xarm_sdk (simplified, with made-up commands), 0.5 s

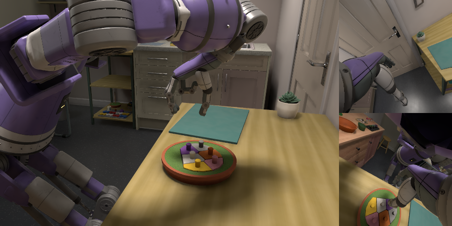R 443 -218 166, 0 0 -100, -97 25 0, 49, tips 14 15 125, 24 79 125, 7 79 125, -10 40 66. L 426 499 278, 0 0 -100, -100 0 0, 96, tips 15 12 123, 21 -106 124, 4 -106 125, -13 -107 122. Base. Camera 441 -824 381, -7 93 -35, 100 7 1
right.set_servo_cartesian([442.6, -218.0, 166.4, 179.9, 0.1, -104.2])
right.set_gripper_position(434)
right.move_thumb(14.5, 14.7, 124.5)
right.move_index(23.9, 78.7, 125.4)
right.move_middle(6.6, 78.9, 125.3)
right.move_ring(-10.0, 40.1, 65.9)
left.set_servo_cartesian([425.7, 499.1, 278.1, 180.0, 0.0, -90.0])
left.set_gripper_position(850)
left.move_thumb(15.1, 12.0, 123.1)
left.move_index(21.1, -105.7, 124.2)
left.move_middle(4.0, -106.2, 125.3)
left.move_ring(-12.5, -106.9, 121.5)
base.move(0.0, 0.0, 0.0)

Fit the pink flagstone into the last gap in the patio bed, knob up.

finish()
